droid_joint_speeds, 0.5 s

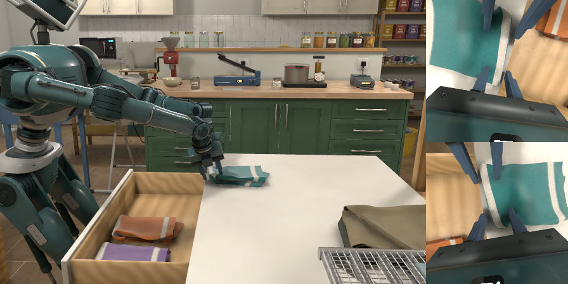R joints 83 22 -108 65 -74 43 -61, 599 -60 830, 20 41 -89, 96 7 26, 47. L joints 62 14 -67 62 65 -72 -46, 589 29 824, 16 -30 -94, -99 -6 -15, 34. Torso joints 388. Base. Camera 664 -1319 1312, -5 96 -28, 100 5 0

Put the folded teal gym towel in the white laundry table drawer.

[0.00, 0.00, 0.00, -0.01, 0.00, 0.00, 0.00, 0.67, 0.01, -0.01, 0.00, -0.03, 0.00, 0.00, -0.02, 0.77, 0.000, 0.000, 0.000, 0.000]
